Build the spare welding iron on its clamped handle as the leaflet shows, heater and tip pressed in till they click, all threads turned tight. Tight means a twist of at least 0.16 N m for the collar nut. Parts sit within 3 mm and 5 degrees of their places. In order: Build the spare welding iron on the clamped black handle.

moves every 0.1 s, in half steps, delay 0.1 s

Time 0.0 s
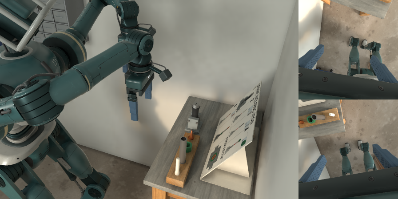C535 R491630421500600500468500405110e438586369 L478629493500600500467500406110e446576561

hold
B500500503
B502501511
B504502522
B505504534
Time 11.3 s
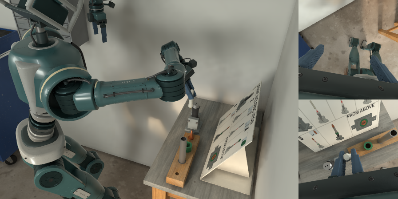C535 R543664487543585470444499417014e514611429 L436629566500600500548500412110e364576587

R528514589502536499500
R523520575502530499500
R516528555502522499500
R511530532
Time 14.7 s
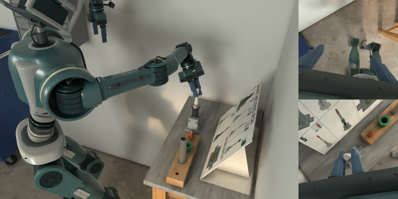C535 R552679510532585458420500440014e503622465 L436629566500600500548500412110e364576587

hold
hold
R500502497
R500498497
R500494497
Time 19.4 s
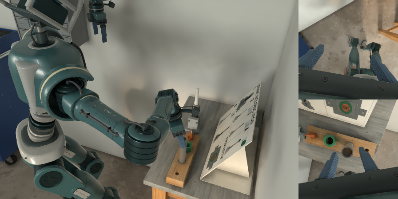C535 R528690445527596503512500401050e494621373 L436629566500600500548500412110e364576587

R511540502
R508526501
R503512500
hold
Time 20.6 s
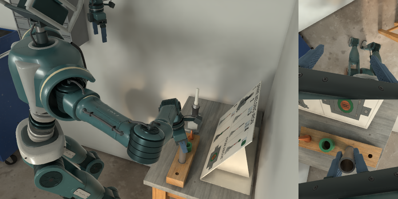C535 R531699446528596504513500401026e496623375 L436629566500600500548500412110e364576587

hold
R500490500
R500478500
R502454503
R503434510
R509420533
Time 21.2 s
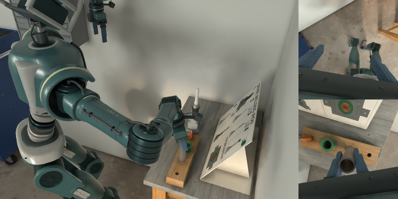C535 R531695446527596504512500401026e495622374 L436629566500600500548500412110e364576587

R517416552
R522414566e539468553
R523414570
R523414570
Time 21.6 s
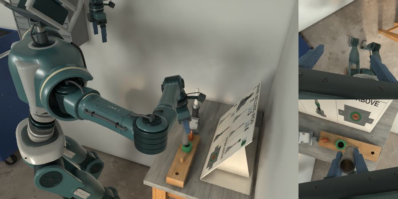C535 R534678455527596504513500401026e500618381 L436629566500600500548500412110e364576587

R521416569500502500500
R523414570
R523416570
R524420577
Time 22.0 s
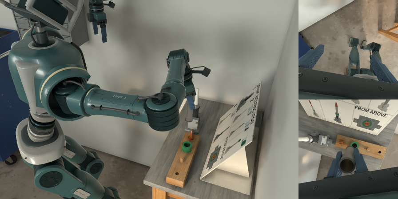C535 R539660470527596503512500401026e507611395 L436629566500600500548500412110e364576587

R528430581
R530444590e513464595
R532460596e508470601
R532476601
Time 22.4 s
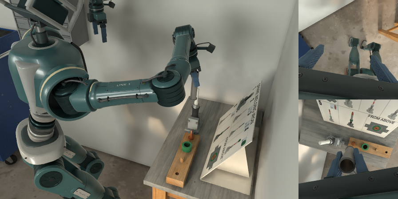C535 R544646487527596503512500401026e511603413 L436629566500600500548500412110e364576587

R531492599
R528512584
R522524563
R513528535502500499500
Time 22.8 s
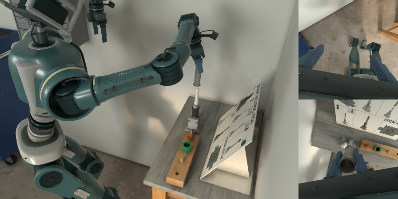C535 R551643507527596503512499401026e511601435 L436629566500600500548500412110e364576587

R507526512
R501516502
hold
hold
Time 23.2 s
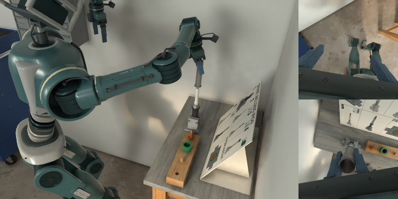C535 R552649511528596503512500401026e511604440 L436629566500600500548500412110e364576587

hold
R502508499
R502518499
R500536500
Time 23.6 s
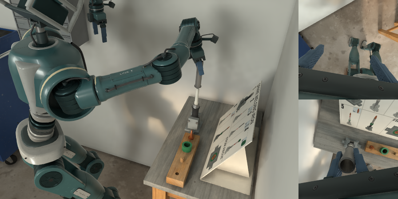C535 R552650511528596503512500401026e511604439 L436629566500600500548500412110e364576587

R500550500
R500562500
R500566500
R500556500
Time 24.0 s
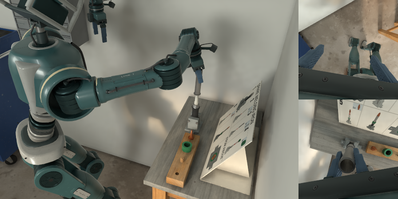C535 R552661511528596503512500401026e512609439 L436629566500600500548500412110e364576587

R500542500
R500532500
R500528500
R500524500
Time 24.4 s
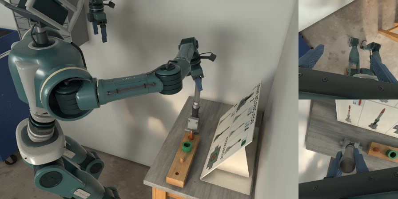C535 R553670511528596503512500401026e513613439 L436629566500600500548500412110e364576587

R500520500
R500512500
hold
hold
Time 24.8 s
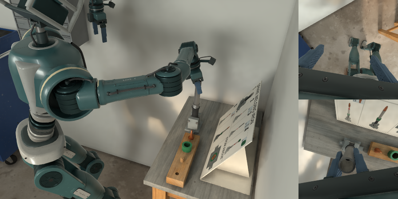C535 R553673511528596503512500401026e513615439 L436629566500600500548500412110e364576587

R500502500500500500513
hold
hold
hold
R497494500500500500525
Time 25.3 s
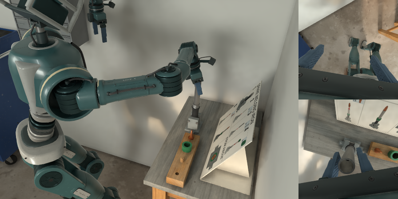C535 R553674511528596503512500401039e513615439 L436629566500600500548500412110e364576587

R493486498
R485468496
R475450496
R466454481501502494500
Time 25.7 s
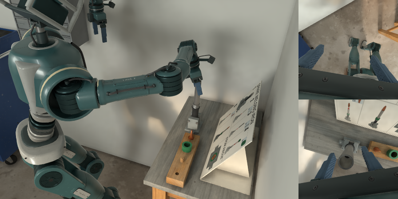C535 R551671511528596503512500401064e513614437 L436629566500600500548500412110e364576587

R458482454501506484500
R459520431502510479500
R464548425502510476500
R470566423501510474500
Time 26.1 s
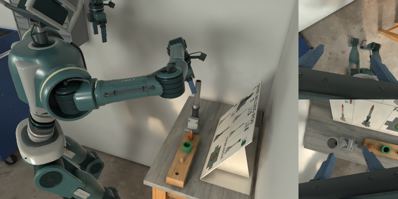C535 R543666503537593503508500400064e514610426 L436629566500600500548500412110e364576587

R472572421500510473500
R470570420500512473500
R470568423500512473500
R470568423500510473500
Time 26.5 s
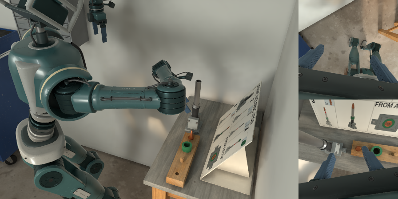C535 R537680486554584500500500400064e513616413 L436629566500600500548500412110e364576587

R471566424500510473500
R473560430499510476500e494536482
R479552441497508480500
R485538456498506484500
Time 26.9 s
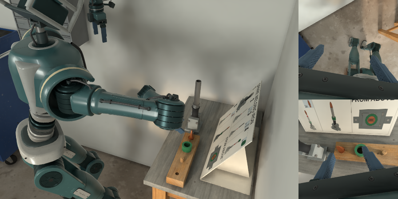C535 R530694470569572496493501400064e512624407 L436629566500600500548500412110e364576587

R490524473498504491500
R495512486499502496500
R498506494
hold
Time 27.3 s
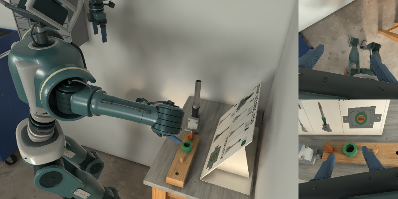C535 R528700464574566493490501400064e511628405 L436629566500600500548500412110e364576587

hold
R504508499
R512516499499500498500
R523532498499498498500
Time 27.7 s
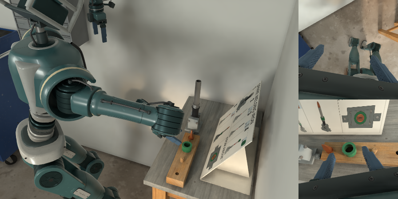C535 R528701463575566493490500400064e511629405 L436629566500600500548500412110e364576587

R532542499
R535548497
R532544496
R525534497
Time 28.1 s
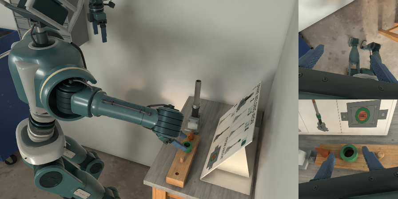C535 R535710463575566493491500400064e511632406 L436629566500600500548500412110e364576587

R516522498
R507512500
hold
hold
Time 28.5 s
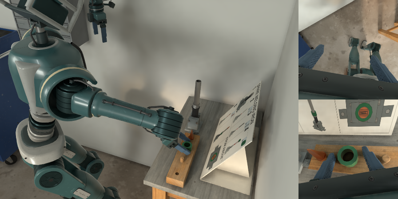C535 R538714462575566493491500400064e511634407 L436629566500600500548500412110e364576587

R500498500500500500460
R500498500500500500460
R500500500500500500460
R500500500500500500460
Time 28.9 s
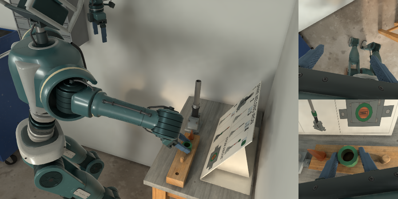C535 R538714462575566493491500400044e511634407 L436629566500600500548500412110e364576587

R500500500500500500490
R500500500500500500490
R500500500500500500490
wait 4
R500490500
R500478500
R500454503500498500500
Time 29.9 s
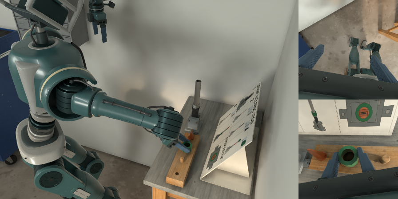C535 R538713462575566493491500400042e511633407 L436629566500600500548500412110e364576587

R503434508
R508416524500494500500
R511406539500490500500
R514400549500486500500e505446504
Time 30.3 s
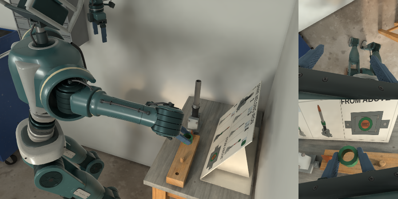C535 R538701465575566495493500400042e511627404 L436629566500600500548500412110e364576587

R515402551500486500500e503444510
R515402551500486500500
R517400552500486500500
R515400551500484500500
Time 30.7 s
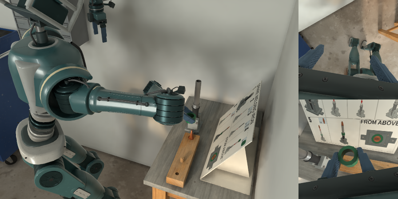C535 R541680475575566503503500400042e511616405 L436629566500600500548500412110e364576587

R515402554500484500500
R517406560500484500500
R520414567500486500500
R524430579500484500500
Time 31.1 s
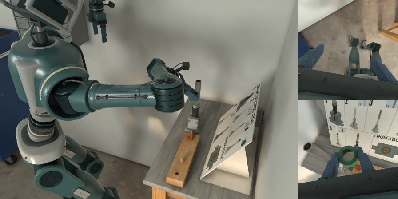C535 R545660487574566511515500401042e511607408 L436629566500600500548500412110e364576587

R527450590500484500500
R526472588499486498500
R522488573500490500500
R517498552502494499500
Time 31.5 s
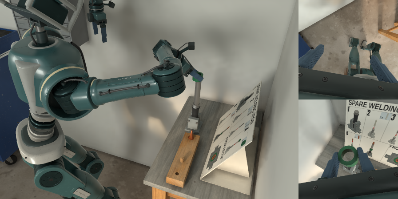C535 R550648504573566518525499403042e512602419 L436629566500600500548500412110e364576587

R511502532502496499500
R504502515
R501502504
R500500500
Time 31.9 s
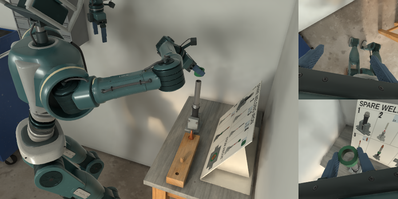C535 R553648512572566521528500404042e512602426 L436629566500600500548500412110e364576587

hold
hold
R502508499
R502516499
R502528499
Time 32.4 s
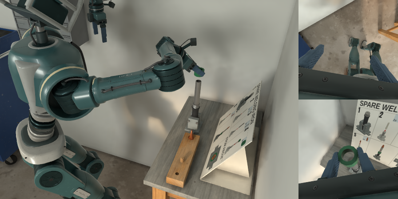C535 R553649512572566521528500404042e512602426 L436629566500600500548500412110e364576587

R502536499
R502536499
R500530500
R500524500
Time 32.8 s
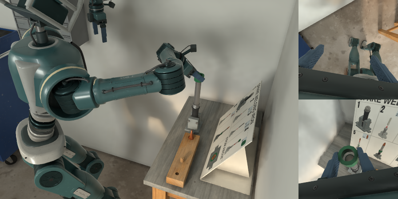C535 R553656512572566521528500404042e513606426 L436629566500600500548500412110e364576587

R500526500
R500522500
R500518500
hold
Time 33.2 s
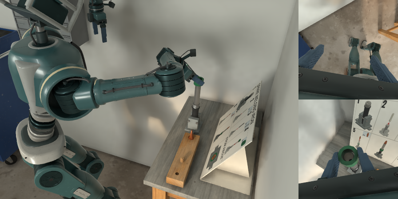C535 R553661512572566521528500404042e513608427 L436629566500600500548500412110e364576587

hold
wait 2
R500500500
R500504500
R500512500
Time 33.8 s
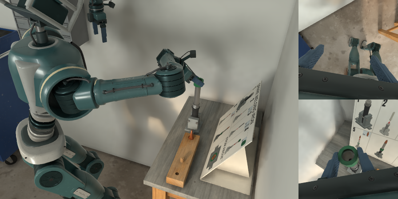C535 R553662512572566521528500404042e513609427 L436629566500600500548500412110e364576587

R500526500
R500542500e501512504
R500556500
R500562500
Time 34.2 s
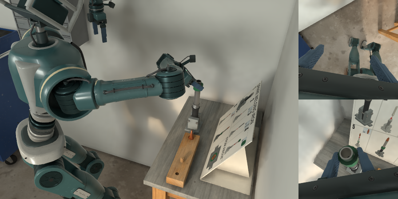C535 R553668512572566521528500404042e514611428 L436629566500600500548500412110e364576587

R500564500
R500560500
R500548500
R500534500
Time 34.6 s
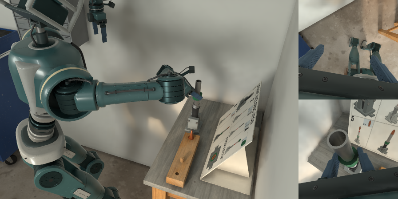C535 R553681512572566521528500404042e514617430 L436629566500600500548500412110e364576587

R500518500
R500506500
hold
hold
R497506500
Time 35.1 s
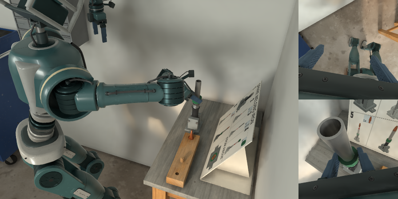C535 R553685512572566521528500404042e514619431 L436629566500600500548500412110e364576587

R497512500
R497518500
R497518500
R498516501
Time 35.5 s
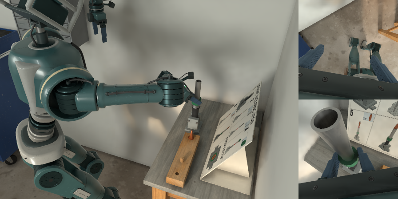C535 R552687512572566521528500404042e514621431 L436629566500600500548500412110e364576587

R500516500
R502512499498506501500
R498506497500512503500
R499506496500524503500
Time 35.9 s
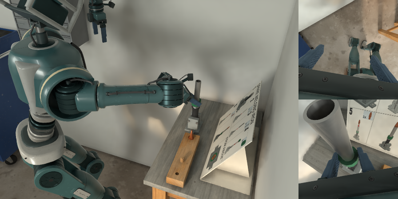C535 R552689512573565519526500403042e514622432 L436629566500600500548500412110e364576587

R499506496498534501500
R499506496500538503500
R498506497500538503500
R496508495500540503500
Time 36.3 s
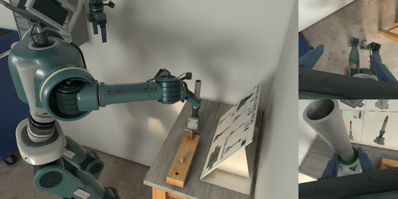C535 R552689511576565502503500400042e513624439 L436629566500600500548500412110e364576587

R496508495500538503500
R496508495500528503500
R496508498500520503500
R496508498
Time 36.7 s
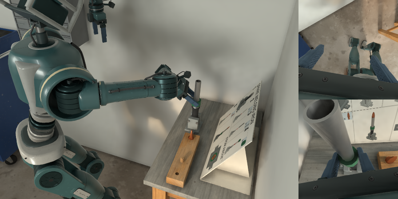C535 R553689511574565485480500402042e511626448 L436629566500600500548500412110e364576587

hold
hold
R500500500500500500500
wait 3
R500500500500500500510
R500500500500500500507
